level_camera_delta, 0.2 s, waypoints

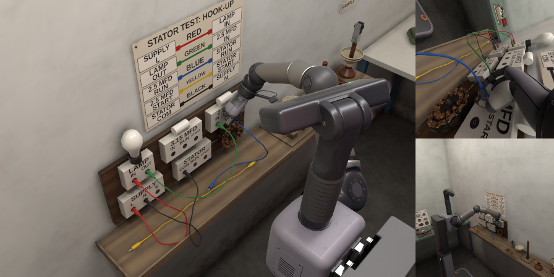R 70 967 1082, -15 95 27, -70 9 -71, 1, tips 16 29 90, 16 48 92, 5 38 52, -8 36 47. Base. Camera 1181, -1 70 72, 100 1 0

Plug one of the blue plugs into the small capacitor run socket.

R499501502500500500499t502516491i503484489m500500500r500500500 B500500500
